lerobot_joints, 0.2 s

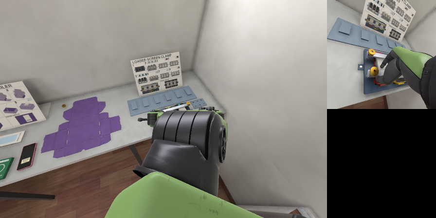R joints -26 43 103 -77 98, 288 -477 69, 0 -2 -100, 19 -98 2, 17, tips 15 24 124, 15 69 125, 6 43 74, -10 40 66. Torso joints 855. Base. Head -68 53. Camera 76 -69 803, 23 -56 -79, -93 -37 0
{"j1.pos": -25.7, "j2.pos": 42.5, "j3.pos": 103.4, "j4.pos": -77.1, "j5.pos": 98.5, "grip.pos": 18, "thumb_x.pos": 14.7, "thumb_y.pos": 24.3, "thumb_z.pos": 124.1, "index_x.pos": 15.1, "index_y.pos": 69.2, "index_z.pos": 125.2, "middle_x.pos": 6.5, "middle_y.pos": 43.3, "middle_z.pos": 74.4, "ring_x.pos": -10.1, "ring_y.pos": 40.3, "ring_z.pos": 65.8, "t1.pos": 855.4, "forward.pos": 0.0, "left.pos": 0.0, "turn_left.pos": 0.0, "pan.pos": -68.2, "tilt.pos": 52.6}

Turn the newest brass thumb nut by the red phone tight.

{"j1.pos": -18.8, "j2.pos": 39.8, "j3.pos": 99.5, "j4.pos": -78.4, "j5.pos": 93.2, "grip.pos": 18, "thumb_x.pos": 15.0, "thumb_y.pos": 24.9, "thumb_z.pos": 124.1, "index_x.pos": 14.9, "index_y.pos": 69.4, "index_z.pos": 125.2, "middle_x.pos": 6.5, "middle_y.pos": 43.6, "middle_z.pos": 73.7, "ring_x.pos": -10.1, "ring_y.pos": 40.3, "ring_z.pos": 65.3, "t1.pos": 855.3, "forward.pos": -0.2, "left.pos": 0.0, "turn_left.pos": 0.0, "pan.pos": -68.1, "tilt.pos": 52.6}
